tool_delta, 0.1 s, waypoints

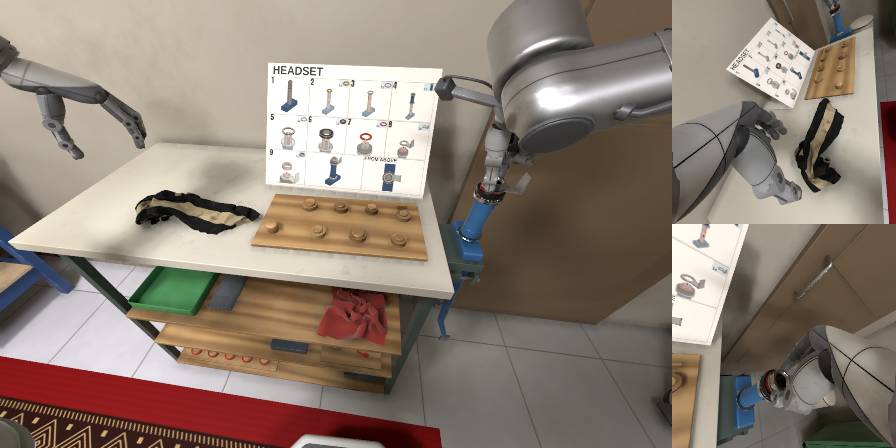R 281 239 384, 10 99 -3, 70 -5 72, 20, tips 14 25 134, 16 75 135, 7 47 69, -11 45 61. L -434 214 457, 0 100 0, -82 0 -57, 81, tips 11 -2 134, 25 -100 136, 7 -100 135, -11 -100 131. Base. Head 5 42. Camera 391, 0 67 74, 100 0 0

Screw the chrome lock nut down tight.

R499501501497503462499t500500500i500502500m500501499 L500499500500500500499t500501500i500500500m500500500r500500500 B500500500 E502498
